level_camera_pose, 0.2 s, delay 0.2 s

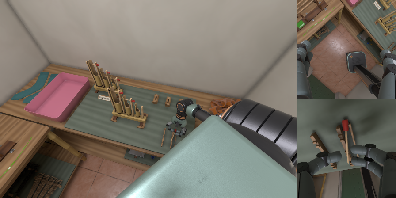R 170 813 365, -12 97 -22, 88 0 -47, 15, tips 0 -17 130, 12 15 131, -12 15 130. L -520 157 -55, -9 90 42, 87 -14 47, 126, tips 0 75 145, 12 -74 147, -12 -74 147. Base. Head -38 52. Camera 877, 0 78 62, 100 0 0
R542703341488597478588500453015t500500500i500500500m500500500 L370539236491590542587486547126t500500500i500500500m500500500 B500500500 E500500

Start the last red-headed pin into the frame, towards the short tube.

R542708340488597478589501454015t500499500
